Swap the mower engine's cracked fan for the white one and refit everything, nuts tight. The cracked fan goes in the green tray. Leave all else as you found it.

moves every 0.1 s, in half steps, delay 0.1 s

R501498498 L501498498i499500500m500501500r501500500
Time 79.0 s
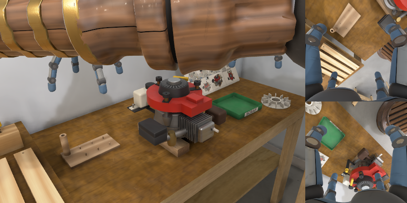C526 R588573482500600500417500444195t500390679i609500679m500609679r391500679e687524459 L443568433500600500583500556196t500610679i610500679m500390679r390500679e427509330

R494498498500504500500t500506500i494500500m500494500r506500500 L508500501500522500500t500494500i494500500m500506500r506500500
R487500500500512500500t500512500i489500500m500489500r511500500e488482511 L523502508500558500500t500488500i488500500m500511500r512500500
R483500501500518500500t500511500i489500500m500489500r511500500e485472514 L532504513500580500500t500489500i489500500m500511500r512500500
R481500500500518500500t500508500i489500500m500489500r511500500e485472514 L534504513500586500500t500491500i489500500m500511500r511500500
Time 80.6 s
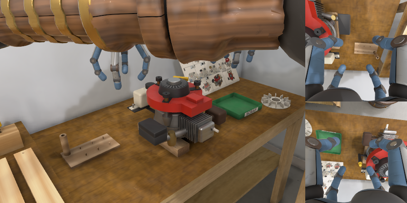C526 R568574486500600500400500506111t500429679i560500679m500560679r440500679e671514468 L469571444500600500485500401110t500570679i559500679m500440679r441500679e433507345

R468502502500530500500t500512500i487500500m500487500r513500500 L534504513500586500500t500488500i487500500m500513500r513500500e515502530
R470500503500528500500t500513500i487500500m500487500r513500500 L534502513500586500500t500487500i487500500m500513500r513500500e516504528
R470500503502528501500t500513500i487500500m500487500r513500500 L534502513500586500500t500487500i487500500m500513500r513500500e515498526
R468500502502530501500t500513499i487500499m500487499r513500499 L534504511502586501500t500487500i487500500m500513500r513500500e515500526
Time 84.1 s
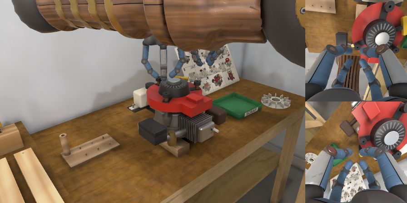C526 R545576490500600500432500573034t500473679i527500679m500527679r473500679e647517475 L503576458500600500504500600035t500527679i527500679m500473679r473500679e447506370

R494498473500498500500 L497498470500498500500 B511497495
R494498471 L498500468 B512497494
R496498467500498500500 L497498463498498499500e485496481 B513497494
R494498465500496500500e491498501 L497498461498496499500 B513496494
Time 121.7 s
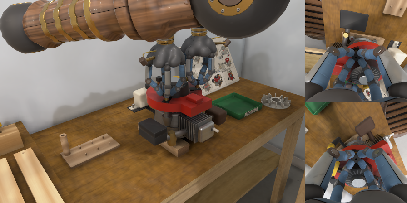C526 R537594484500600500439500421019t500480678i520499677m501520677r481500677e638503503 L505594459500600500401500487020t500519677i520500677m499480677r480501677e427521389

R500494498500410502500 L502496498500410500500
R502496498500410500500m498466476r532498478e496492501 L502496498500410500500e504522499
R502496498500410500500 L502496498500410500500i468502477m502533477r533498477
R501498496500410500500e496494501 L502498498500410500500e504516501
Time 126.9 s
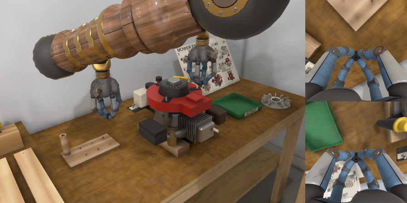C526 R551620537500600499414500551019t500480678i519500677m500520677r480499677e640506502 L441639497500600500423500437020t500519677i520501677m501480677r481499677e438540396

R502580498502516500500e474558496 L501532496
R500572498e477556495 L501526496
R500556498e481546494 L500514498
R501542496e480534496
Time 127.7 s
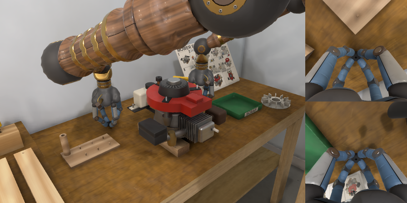C526 R552647538500600500423500564019t500480678i520500677m500520677r480499677e634524501 L441647497500600500423500437020t500519677i520501677m501480677r481499677e441544397

Rt501518489i475501484m498474483r524497485
Rt501521487i472501481m499471480r527497482
Rt500517490i477500486m499476485r523498486 Lt500483490i474500484m501526484r525499485
R500498498t500506497i492500496m500491496r508499496 Lt500494497i491500496m500509496r509500496
R500496498t500499500i501500500m500501500r499500500 L500498498t500501500i501500500m500499500r499500500
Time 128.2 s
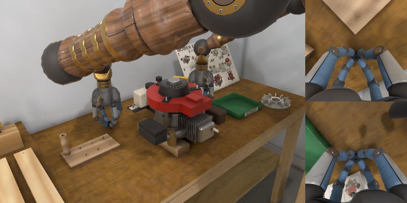C526 R551647538500600500423500564020t500480678i520500677m500520677r480499677e634524501 L441647497500600500423500437020t500519677i520500677m500480677r481500677e441544397

Rt500499500m500501500r499500500 Lt500501500
Rt500499500i501500500m500502500r499500500 Lt500501499i501500499m500499499r499500499
Rt500498500i502500500m500502500r498500500 L503498497t500502499i502500499m500498499r498500499
Rt500494500i506500500m500506500r494500500 Lt500505500i505500500m500495500r495500500
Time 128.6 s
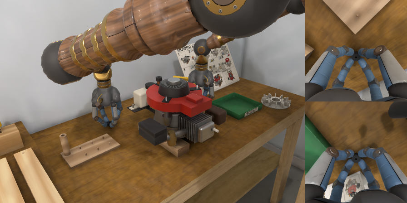C526 R551647538500600500423500564025t500478678i522500678m500522678r478499678e634524501 L441647497500600500423500437025t500522677i522500678m500478678r478500678e441544397

Rt500493500i507501500m500506500r493500500 Lt500507501i507500501m500493501r493500501
R502494498t500495500 L500494498t500505502
R502474498i503500501m500503501 L500472498t500503501i503500501m500497501
R500450498r499501501 L500448498t500501501
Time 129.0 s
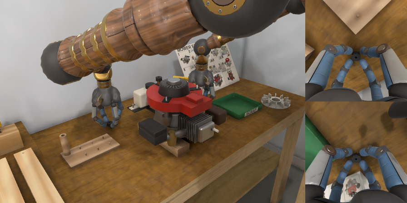C526 R552647538500600500423500564037t500471678i528500678m500528678r472499678e635524501 L441647497500600500423500437037t500528678i528500678m500471678r472500678e440544397

R500428498e507460506 L500426498r499500501
R499418496e507452506 L501414496
R500414498e509452504 L500408498
R502414498t500497500i503500500m500504500r497500500e507454504 L500408498
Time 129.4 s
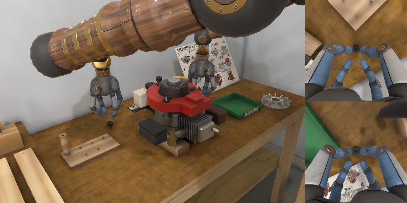C526 R551633538500600501423499564039t500471678i530500679m500529679r470500679e638514502 L441632497499600501423500437039t500529679i529500678m500470678r470500679e436537394

R507414497498494500500t500491500i509500500m500509500r491500500e510450502 L502410498
R516414491498488500500t500488500i512500500m500512500r488500500 L504410499498504500500t500498500i498500500m500502500r503500500
R528408486500480500500 L515412499498520500500t500497499i496500499m500504499r505500498e495454511
R542404478500472500500m500506500 L531416501500540498500t500491495i487500494m500513494r514500493e495450511
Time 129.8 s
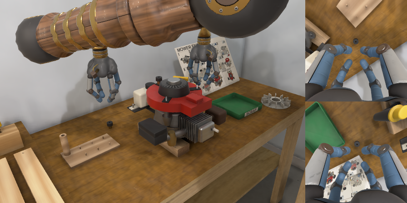C526 R553614537500600500421500561054t500462678i537500679m500537679r463500679e643502502 L441612497499600500422500438039t500529679i529500679m500471679r471500679e431527393

R550402476498466500500 L549426500500562500500t500499499i498500499m500502499r503500499
R553404473498464500500e550446484 L561438501500580500500t500495498i493500497m500507497r508500497
R550410476498466500500e551446481 L567446502498588500500t500492497i489500495m500511495r511500495
R546416477498468500500e543454481 L567450502498590500500t500490495i486500493m500514493r514500492
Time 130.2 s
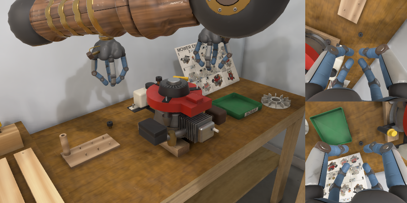C526 R563593532500600501408499540064t500458678i542500679m500542679r458500679e657487499 L451596497500600501402500478027t500524676i522500676m500478676r479500676e430517394

R535434481498474500500 L569456501500590500500t500507504i509500505m500491505r490500505
R525454487498484498500 L569460501500590500500
R512478492498492498500 L569468501498590500500e521482533
L573474502498590498500e520482529
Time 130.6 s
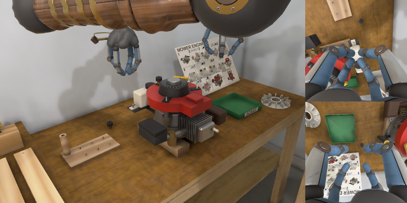C526 R571578528500600500402500521065t500458678i542500679m500542679r458500679e666478494 L466586498499600501411499546027t500524678i522500677m500478677r479500677e432512398

L575480502500590498500e523486534
R500498498 L577486503500590500500r499500500e526494532
L582492501500588500500e531500537
L580496501500586498500e531502535
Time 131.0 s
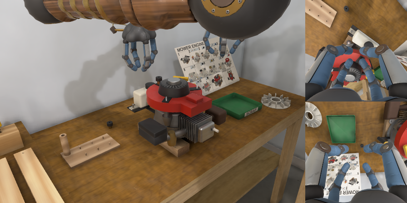C526 R572578528500600500402500520065t500458678i542500679m500542679r458500679e667478494 L483582499500600500462500593035t500527679i527500679m500473679r473500679e437508405

L568498498500574498500e526500530
L549498499500556500500
L525500499500530500500
hold
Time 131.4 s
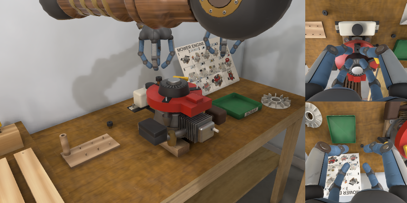C526 R572578528500600500402500520065t500458678i542500679m500542679r458500679e667479494 L498582499500600500517500598035t500527679i527500679m500473679r473500679e442507411

L499498496500500498500
L499498496
L499502496
L499518496500502500500
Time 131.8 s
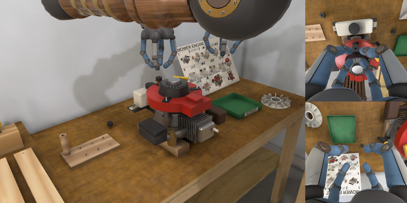C526 R572577528500600500402500520065t500458678i542500679m500542679r458500679e667478494 L499581499500600500521500598035t500527679i527500679m500473679r473500679e443507411

L499534496
R498498498 L498540498500502500500
L499540496
L499536496502502500500
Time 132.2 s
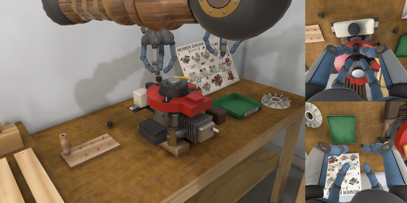C526 R572577529500600500402500520065t500458678i542500679m500542679r458500679e667479494 L499588499500600499523501597035t500527679i527500679m500473679r473500679e443511411

L498530498t500496500i497500500m500503500r503500500e504514501
L499518496t500491500i491500500m500509500r508500500
L499508496t500496499i496500499m500504499r504500499
Lt500489494i484500492m500516492r516500492
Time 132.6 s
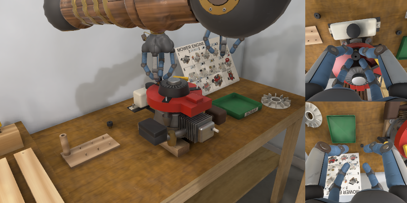C526 R572577528500600500402500520065t500458678i542500679m500542679r458500679e666478494 L499595499500600500524500597028t500523679i524500679m500476679r476500679e443514411

Lt500482489i473499483m500526484r525500484
Lt500476485i465499476m500534477r532500478
L500496498500494500500t500482490i473500483m500526484r524500485
L501496496500460500500t500484491i476501486m501523486r522499487
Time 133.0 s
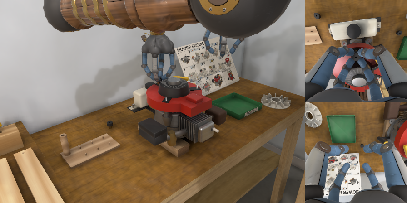C526 R572578529500600500402500520065t500458678i542500679m500542679r458500679e666478494 L499595499500600500524500597020t500520678i520500678m499480678r480501677e443515411

L501496496500424500500e505512503
L501496496500408500500t500482489i473501483m502527483r526499484
L501496496500406498500t500479487i469501479m502530480r529499481e503508503
L501496496500408498500t500477485i466501476m502533477r532498478
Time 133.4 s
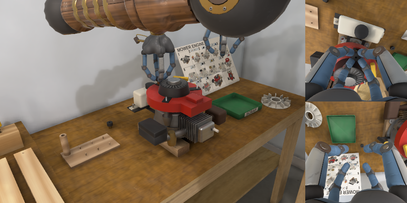C526 R572577529500600500402500520065t500458678i542500679m500542679r458500679e666478494 L499595499500600500476500597020t500520678i520500678m499480678r480501677e443517411

L501496496500408500500
L501496496500406500500i466501476e505512503
L501496496500406500500
L501496496500408500500e505510503
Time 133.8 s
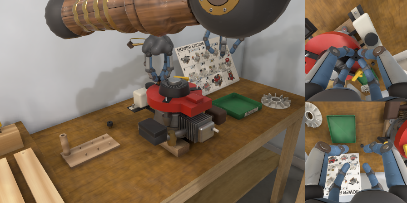C526 R572577529500600500402500520065t500458678i542500679m500542679r458500679e667478494 L499595499500600500418500557020t500520678i520500678m499480677r481501677e443519410

L501496496500408500500
L501496496500406500500
L501496496500406500500e507514504
L501496496500408500500i467502476m503533477
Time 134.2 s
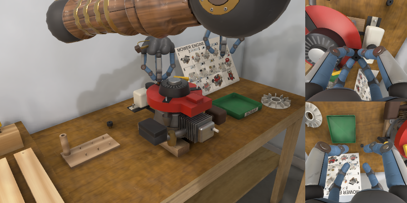C526 R572577529500600500402500520065t500458678i542500679m500542679r458500679e667478494 L499595499500600500401500489020t500520677i520500677m499480677r480501677e444522410

L501496496500408500500e507514504
L501496496500406500500
L501496496500406500500e507516504
L501496496500408500500
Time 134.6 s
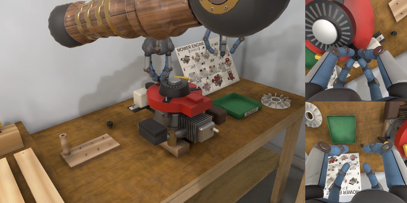C526 R572578529500600500402500520065t500458678i542500679m500542679r458500679e666478494 L499595499500600500433500426020t500520677i520500677m499480677r480501677e445525410

L501496496500408500500e508516502
L501496496502406500500
L501496496502406500500i467503477m504533477e508518502
L501496496500408498500
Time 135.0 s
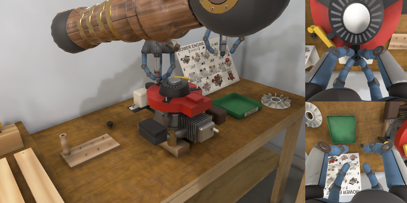C526 R572577529500600500402500520065t500458678i542500679m500542679r458500679e666478494 L499595499499600500498500400020t500520677i520500677m499480677r480501677e445528410

L501496496500408500500e511520505
L501496496500408500500
L501496496500408500500e510520502
L501496496500406500500
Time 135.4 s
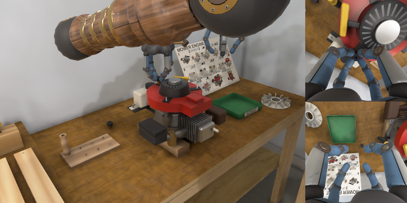C526 R572577529500600500402500520065t500458678i542500679m500542679r458500679e666478494 L499595499500600500564500423020t500520677i520500677m500480677r481500677e447533409

L501496496500406500500e512520503
L501496496500408500500
L500496498502408500500e512520503
L500496498502408500500
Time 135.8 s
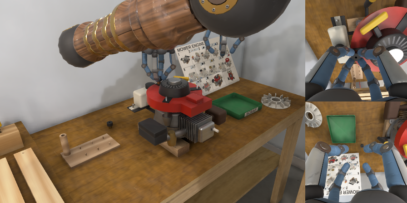C526 R572577529500600500402500520065t500458678i542500679m500542679r458500679e666478494 L499595499500600499599500484020t500520677i520500677m500480677r481500677e448538409

L500496498500414500500
L500496498500446500500
Le503496505
hold
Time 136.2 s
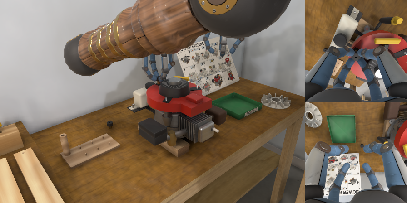C526 R572577528500600500402500520065t500458678i542500679m500542679r458500679e666478494 L499595499500600499591500542020t500520677i520500677m500480677r481500677e451543409

hold
Lt500484490i476503485m503524485r522499486
L500492498500508500500t500495497i491501496m501509496r508500496
L500484498500542500500t500501500i501500500m500499500r499500500
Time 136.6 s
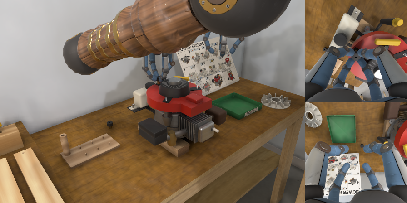C526 R572577528500600500402500520065t500458678i542500679m500542679r458500679e666478494 L499595499500600499590500543020t500520677i520500677m500480677r481500677e450542409

L500478498500576500500t500501500
L501480496500590498500t500502500i501501499m501499499r499500499e490468506
L499492496500592498500t500503500i503500500m500498500r498500500e489470504
L497500497500592500500t500504501i505500501m500495501r496500501e493474505
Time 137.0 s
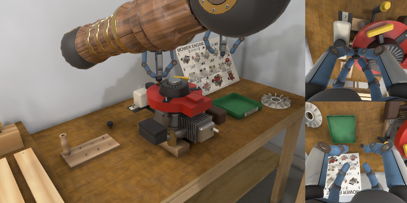C526 R572577529500600500402500520065t500458678i542500679m500542679r458500679e666478494 L500592499500600499600500496023t500521678i521500677m500479678r479500677e449537409

L498500498500590500500t500504501r495500502
L498498498500590500500i503500501m500497501
L501498496500592500500m500498500e497478505
L499498496500592500500t500501500r498500500
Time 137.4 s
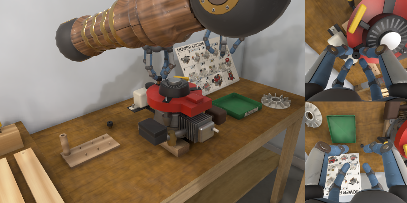C526 R572578529500600500402500520065t500458678i542500679m500542679r458500679e666478494 L499592499500600500573500432032t500526679i526500678m500474679r475500678e447533410

L498498498500590500500i501500500m500499500e497480503
L498498498500590500500
L498498498500590500500e497480503
L501500496500592500500
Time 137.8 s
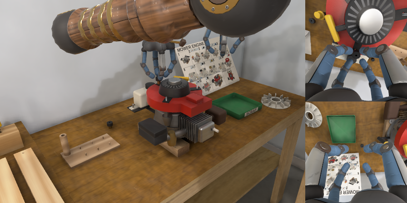C526 R572577528500600500402500520065t500458678i542500679m500542679r458500679e666478494 L499592499499600500511500401034t500527679i527500679m500473679r473500678e445528410

L499498496500592500500
L498496498500590500500e499484504
L498498498500590500500
L499498496500590500500
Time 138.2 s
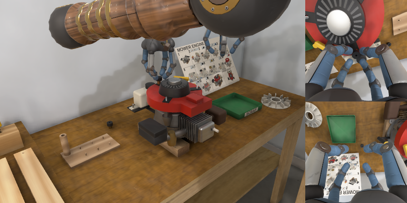C526 R572577528500600500402500520065t500458678i542500679m500542679r458500679e666478494 L499592499499600500444500417034t500527679i527500679m500473679r473500678e444524410

L501498496500592500500e501486504
L500498498500592500500
L498498498500590500500e503486507
L499498496500590500500
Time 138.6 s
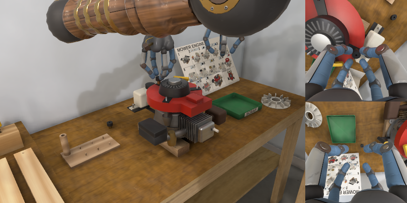C526 R572577528500600500402500520065t500458678i542500679m500542679r458500679e666478494 L499592499500600500404500473034t500527679i527500679m500473679r473500678e444521410

L498496498500592500500
L499498496500592500500e503492505
L501500496500590500500
L501500496500590500500e501486504
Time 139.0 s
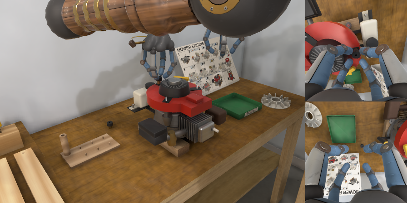C526 R572577529500600500402500520065t500458678i542500679m500542679r458500679e666478494 L499592499500600500409500542034t500527679i527500679m500473679r473500678e443518411

L498498498500590500500
L498496500500590500500
L501500496500592498500e502492502
L499508496500592498500
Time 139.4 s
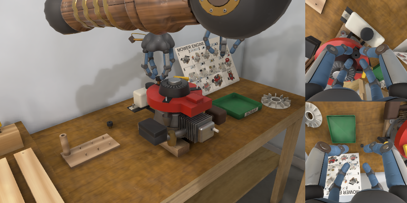C526 R572577528500600500402500520065t500458678i542500679m500542679r458500679e666478494 L499592499500600500458500591034t500527679i527500679m500473679r473500678e443516411

L497514497502584500500t500498500i498500500m500502500r502500500
L498512498502550500500t500492500i492500500m500508500r507500500
L498502498500508500500t500489500i489500500m500511500r511500500
L501498496500460500500t500497499i495500498m500505498r504500498e503500503
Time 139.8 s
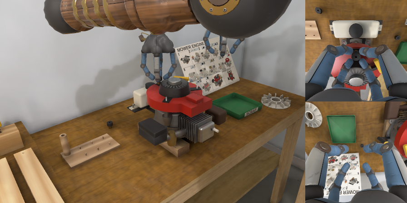C526 R572577528500600500402500520065t500458678i542500679m500542679r458500679e666478494 L499595499500600500514500599029t500524679i525500679m500475679r475500679e443516411

L501498496500424500500t500490493i483500489m500517489r516500490
L499500496500408500500t500480485i470499478m499530478r528500480
L501498496500406500500t500476484i466498475m499533476r532500478e504514501
L501494496500408500500t500478485i467497477r530501479
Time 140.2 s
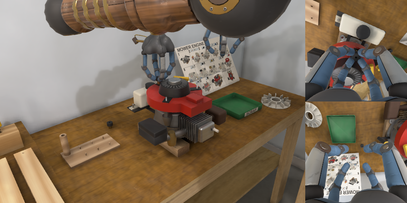C526 R572578529500600500402500520065t500458678i542500679m500542679r458500679e666478494 L499595499500600500467500594020t500520677i520502677m501481677r480500677e443517411

L501494496500408500500e505510503
L501494496500406500500m497531478
L501494496502406500500r529502480e505510503
L501494496502408500500
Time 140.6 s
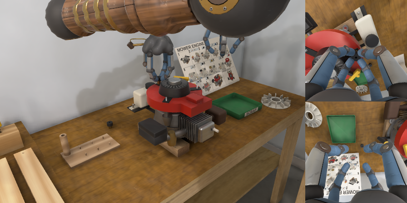C526 R572577529500600500402500520065t500458678i542500679m500542679r458500679e666478494 L499595499500600500413500549019t500520677i520502677m501481677r481499676e444520410

L501494496500408500500e505510503
L501494496500408500500
L501494496500408500500
L501494496500408500500e507514504
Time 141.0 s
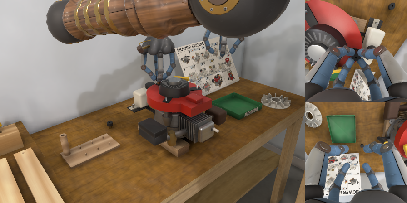C526 R572578529500600500402500520065t500458678i542500679m500542679r458500679e667478494 L499595499500600500402500480020t500520677i520502677m501481677r481500676e444522410

L501494496500406500500i468496477r530503480
L501494496500406500500e507512504
L501494496500408500500
L501494496500408500500
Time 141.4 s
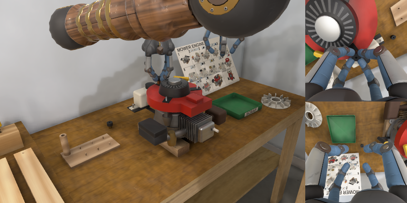C526 R572577529500600500402500520065t500458678i542500679m500542679r458500679e667478494 L499595499499600500440500420020t500520677i520501677m501481677r481500676e445526410

L501494496500408500500e508518502
L501494496500408500500
L501494496500406500500e510518502
L501494496500406500500
